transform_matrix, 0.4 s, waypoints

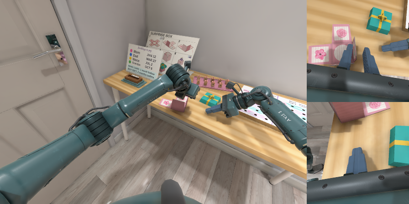R 592 -208 23, 22 71 -67, 96 -29 0, 0. L 606 -96 101, 56 -35 -75, -53 -85 -1, 24. Base. Camera 114 10 453, 76 9 -64, 12 -99 0
right matrix: 0.190 0.958 0.215 0.592 0.639 -0.287 0.713 -0.208 0.745 0.002 -0.667 0.023; gripper: 0.000
left matrix: 0.631 -0.533 0.564 0.606 -0.402 -0.846 -0.350 -0.096 0.663 -0.006 -0.748 0.101; gripper: 0.024
base: 0.000 0.000 0.000

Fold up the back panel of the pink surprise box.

left matrix: 0.731 -0.287 0.619 0.607 -0.234 -0.958 -0.167 -0.099 0.641 -0.023 -0.767 0.071
